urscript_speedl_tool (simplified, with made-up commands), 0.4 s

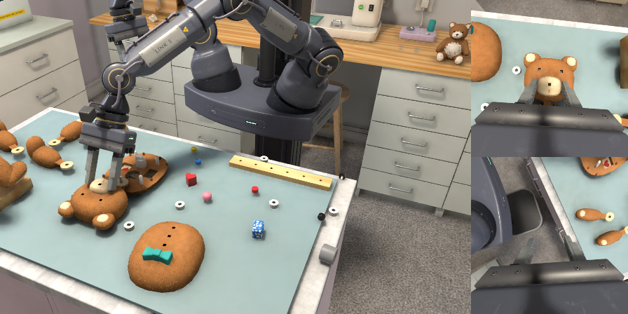R -286 441 1139, 19 96 -19, -71 0 -71, 58. L -292 543 707, -20 86 -46, -92 0 39, 48. Base. Camera 625, 0 56 83, 100 0 0

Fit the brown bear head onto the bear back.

right: speedl(in_tool([0.025, 0.126, 0.080, 0.34, 0.09, -1.14]), a=5)
right: rq_move(120)
left: speedl(in_tool([-0.001, 0.000, 0.000, 0.00, 0.00, 0.00]), a=5)
left: rq_move(104)
set_base([0.000, 0.000, 0.000])
